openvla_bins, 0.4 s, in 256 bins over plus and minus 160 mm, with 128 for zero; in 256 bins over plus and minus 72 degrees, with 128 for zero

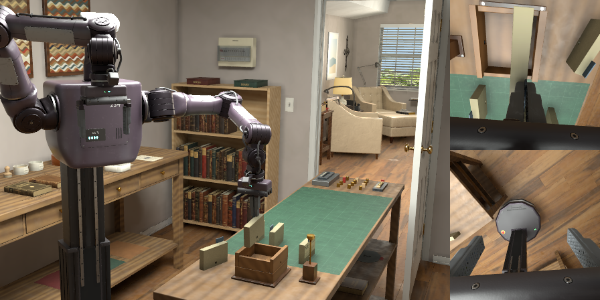R -317 -49 1460, -1 98 19, -84 9 -54, 110. L 106 219 1939, 3 96 27, -89 -9 44, 2. Base. Camera 1650, 1 -98 -19

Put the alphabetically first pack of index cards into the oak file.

129 128 127 128 128 128 255 123 136 137 129 128 128 0 128 128 128
